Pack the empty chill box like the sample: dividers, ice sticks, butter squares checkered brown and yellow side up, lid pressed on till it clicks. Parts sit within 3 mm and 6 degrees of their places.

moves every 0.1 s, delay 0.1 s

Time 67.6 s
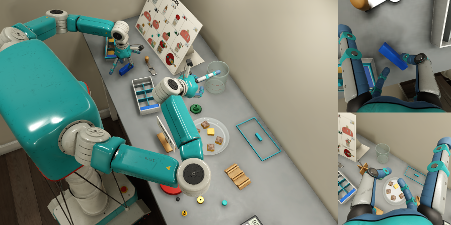C556 R525737440556557560542543420023t500482623i596500609m500518623r406500610e514714339 L444808531500600500574499432037t500525623i596500609m500475623r404500609e372751542

L499509499
hold
hold
hold
L499499500t500492500m500507500
Lt500488500m500511500
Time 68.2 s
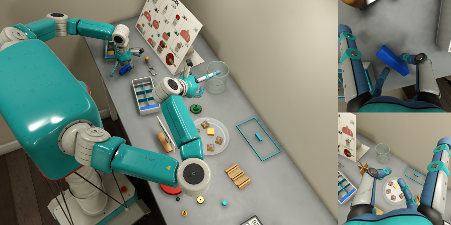C556 R525737440556557560542543420023t500482623i596500609m500518623r406500610e514714339 L444811531500600500574499432037t500525623i596500609m500475623r404500609e372753540

Lt500489500m500511500
Lt500497499m500504499
Lt500494497i499500501m500509496r501500501
Lt500491495i496500503m500513493r504500503
L500493499t500490495i493500505m500514493r507500506
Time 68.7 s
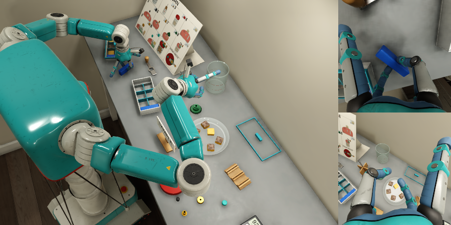C556 R525737440556557560542543420023t500482623i596500609m500518623r406500610e514714339 L443812531500600500574499432018t500515623i596500609m500484622r404500609e372753540

L500484499m500513494
L504474495501504500500i495500504r505500504
L511466487501511500500i494500504r505500504
L519468478500516500500
L526477470500518500500i494500504r503500502
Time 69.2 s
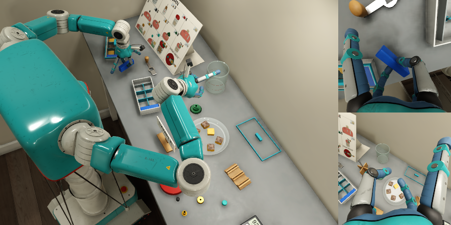C556 R525736440556557560542543420023t500482623i596500609m500518623r406500610e514714339 L446802528500600500568500427015t500514622i588500615m500485622r412500615e375748542

L530487465500519500500i494500503
L532494463500519500500i494500503
L527501468500518500500r501500501
L519507477500518500500i495500502r502500501
L510507487500514499500
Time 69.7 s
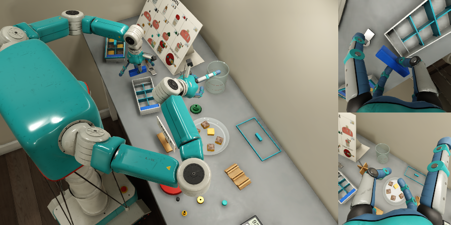C556 R525737440556557560542543420023t500482623i596500609m500518623r406500610e514714339 L462796511500600500539500408015t500514622i579500620m500485622r415500618e394745534

L504502495r501500500
hold
hold
hold
L500505498499500500500
L500511497
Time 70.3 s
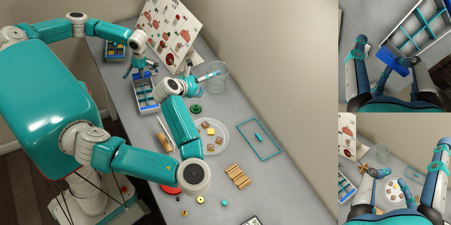C556 R525737440556557560542543420023t500482623i596500609m500518623r406500610e514714339 L465798508501600500527500404015t500514622i575500622m500485622r420500621e397745532

L499511498
L500508499e498508497
L500508499
L499508499
L499506500
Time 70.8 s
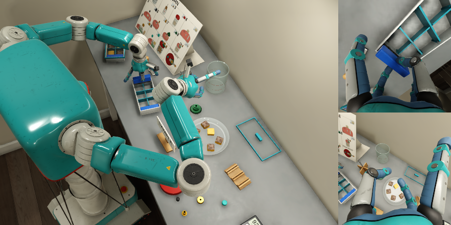C556 R525737440556557560542543420023t500482623i596500609m500518623r406500610e514714339 L465805507500600499527499404015t500514622i575500622m500485622r420500621e396749530

L499504500
hold
L500500499
L500499499
hold
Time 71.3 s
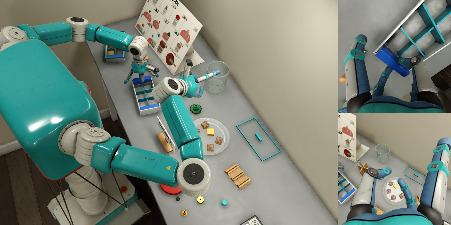C556 R525736440556557560542543420023t500482623i596500609m500518623r406500610e514714339 L465807507500600499527499404015t500514622i575500622m500485622r420500621e396750529

Rt500496500m500504500 Lt500493497m500510496r496500498
Rt500490500m500510500 Lt500498499m500503499r499500499
Rm500510500 Lt500501500m500499500r501500500
Lt500502500m500498500r501500501
Lt500503500m500497500r503500502
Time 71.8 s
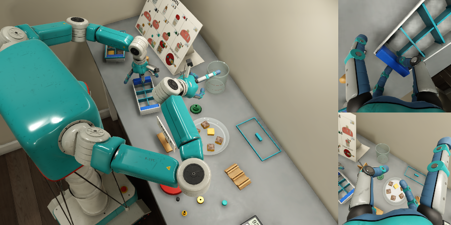C556 R525737440556557560542543420041t500472623i596500609m500527623r406500610e514714339 L465807507500600499527499404019t500516623i575500622m500484623r420500620e396750529

Lt500504500m500496500r502500501
Lt500505500i509500495m500495500r492500495
Lt500504500i514500492r487500491
Lt500503500r488500492
Li513500492r489500491
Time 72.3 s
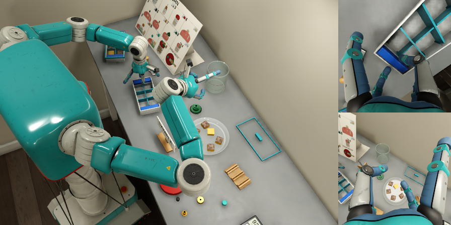C556 R525737440556557560542543420044t500472623i596500609m500529623r406500610e514714339 L465807507500600499527499404029t500521623i586500616m500479622r412500615e396750529

R500500498500500501500 L499497500i509500494m500499501
R506505491496501506500 L499490500r494500495
R512513484492502510500 L498480500500500499500i503500498
R515524480491503512500 L495467505504499494500r495500496
R515534480491503513500 L492458510507499489500
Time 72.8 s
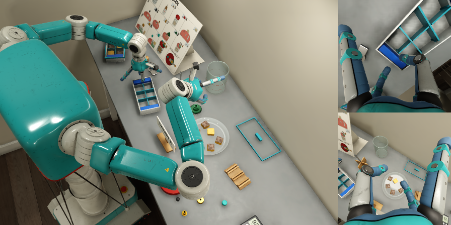C556 R528741436551567554536540416044t500472623i596500609m500529623r405500610e513713336 L465801508502600500527499404031t500522623i595500610m500478623r406500611e396748531

R514539482491503513500 L489454513508500487500i502500498
R513541483490503513500 L488453514508500486500r499500499
R512542485490503512500 L488455515508500487500e477485518
R511543486490503512500 L488455516508500487500
R510543487490503512500 L488456517508500487500
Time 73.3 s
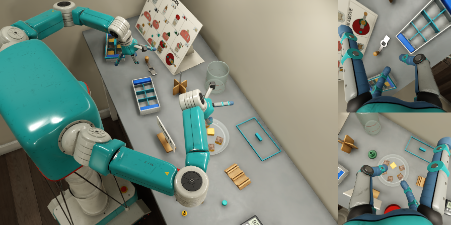C556 R536765426535586537522531407044t500472623i596500609m500529623r405500610e511717333 L460777515527595515528507404031t500522623i595500610m500478623r404500609e385738542

R510543488490504512500 L487456518508500487500
R509544489490504511500 L486458518508499487500
R508545489489504511500 L485459520508499487500
R508545490489504511500 L484459521508500487500
R508543491490504511500 L483461523509500486500
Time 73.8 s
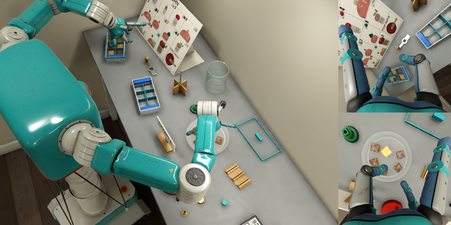C556 R540790419516597516510515402044t500472623i596500609m500529623r405500610e513727340 L453753526549582529532514406031t500522623i595500610m500478623r404500609e371728549

R506535493489504511500 L482463526509500486500
R504525496489504510500 L480467527508500487500
R502511499494502506500 L482478524508499487500
R500502499 L486489519507499487500
L492495510505500492500
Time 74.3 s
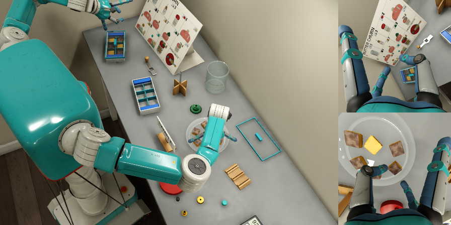C556 R543805416500600500503500400044t500472623i596500609m500529623r405500610e515735351 L443737541569559541537520409031t500522623i595500610m500478623r404500609e345721552

hold
L500498500
hold
R499501500t500501500m500499500r498500498
R499512500500503500500t500505498m500494498r499500499
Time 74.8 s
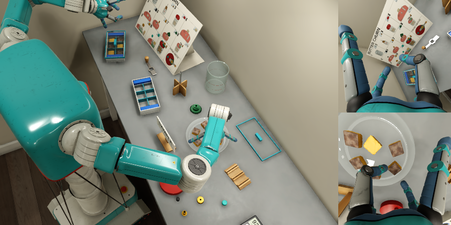C556 R543805416500600500503500400043t500472623i596500609m500529623r406500610e515735351 L443736542570557542537521410031t500522623i595500610m500478623r404500609e343721552

R500523501500505500500t500502500m500497500r498500498
R500523501t500504498m500494498r499500499
R500516500500501500500t500499501m500501501r498500498
R499507500m500501501r497500497
Rt500499501
